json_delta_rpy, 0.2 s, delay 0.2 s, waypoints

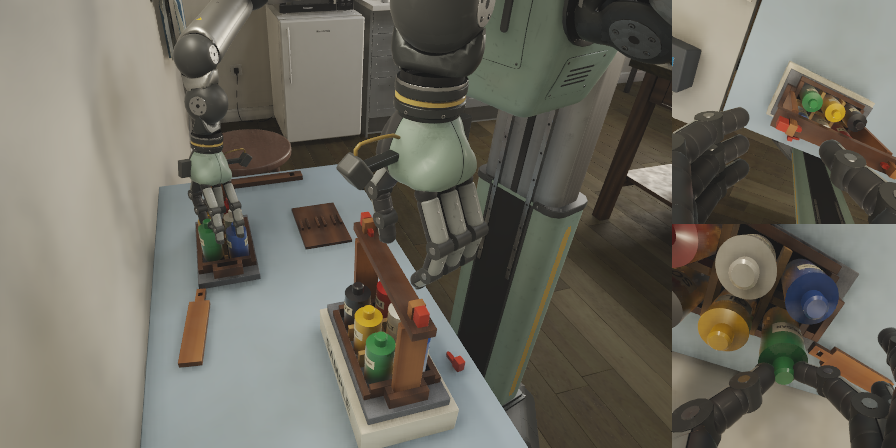R 541 -248 129, 17 9 -98, -26 96 4, 11, tips 0 -15 144, 23 78 145, 0 14 146, -23 78 145. L 454 264 364, 0 0 -100, 9 -100 0, 54, tips 0 37 145, 23 -35 147, 0 -35 147, -23 -35 147. Base. Camera 717 552 657, -42 -71 -57, -86 51 0

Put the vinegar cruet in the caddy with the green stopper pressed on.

{"right": {"position": {"x": -0.1, "y": -0.5, "z": -10.2}, "grip": 0.00, "thumb": {"thumb_x": 0.0, "thumb_y": 20.0, "thumb_z": -9.7}, "index": {"index_x": 0.0, "index_y": 0.1, "index_z": -0.1}, "middle": {"middle_x": 0.0, "middle_y": -29.6, "middle_z": -16.5}, "ring": {"ring_x": 0.0, "ring_y": 0.5, "ring_z": 0.2}}, "left": {"position": {"x": -0.2, "y": -0.8, "z": 0.2}, "rotation": {"roll": 0.0, "pitch": 0.0, "yaw": -0.4}, "thumb": {"thumb_x": 0.0, "thumb_y": 0.4, "thumb_z": 0.1}, "index": {"index_x": 0.0, "index_y": 0.1, "index_z": -0.3}, "middle": {"middle_x": 0.0, "middle_y": 0.1, "middle_z": -0.3}, "ring": {"ring_x": 0.0, "ring_y": 0.1, "ring_z": -0.3}}, "base": {"forward": -0.2, "left": -0.7, "turn_left": 0.0}}
